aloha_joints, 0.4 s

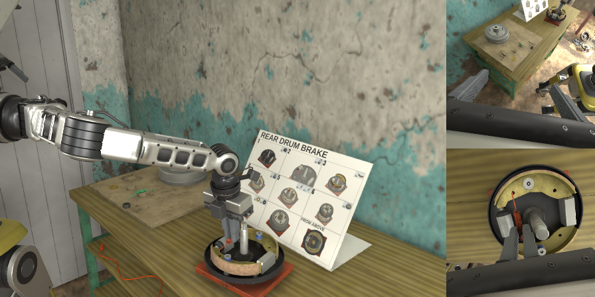R joints 82 134 -104 82 -77 64 -27, 27 -698 100, 13 -7 -99, -49 -87 0, 10. L joints 79 48 -44 100 123 -89 138, 411 123 389, -7 -77 -64, -98 16 -9, 110. Torso joints 458. Base. Camera -825 -841 631, 93 17 -34, 18 -98 -2
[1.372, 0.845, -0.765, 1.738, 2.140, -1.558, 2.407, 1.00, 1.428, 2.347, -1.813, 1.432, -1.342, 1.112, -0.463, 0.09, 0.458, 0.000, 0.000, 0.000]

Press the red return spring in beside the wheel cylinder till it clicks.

[1.372, 0.845, -0.765, 1.738, 2.140, -1.558, 2.407, 1.00, 1.451, 2.332, -1.861, 1.417, -1.347, 1.076, -0.465, 0.00, 0.458, 0.000, 0.000, 0.000]
